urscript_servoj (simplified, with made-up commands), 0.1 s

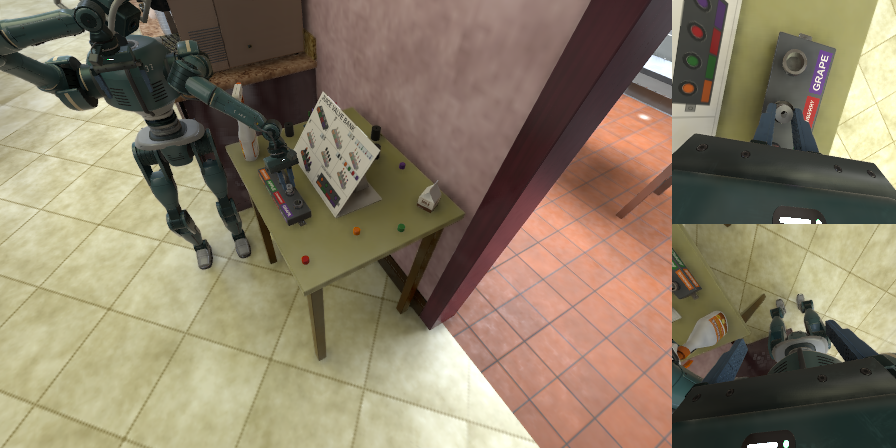R joints 135 13 -86 97 -45 97 -91, 288 16 381, 0 0 -100, 0 -100 0, 110. L joints 111 -9 129 85 84 47 117, 559 435 80, 35 8 -93, 20 -98 -1, 23. Torso joints 494. Base. Camera 1412 316 907, -59 21 -78, 33 94 1
right: servoj([2.3542, 0.2287, -1.5034, 1.6965, -0.7769, 1.6886, -1.5955])
right: rq_move(0)
left: servoj([1.9313, -0.1543, 2.2466, 1.4784, 1.4631, 0.8207, 2.0491])
left: rq_move(202)
set_torso([0.494])
set_base([0.000, 0.000, 0.0000])

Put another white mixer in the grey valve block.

left: servoj([1.9176, -0.1496, 2.2550, 1.4746, 1.4766, 0.8088, 2.0389])
left: rq_move(211)
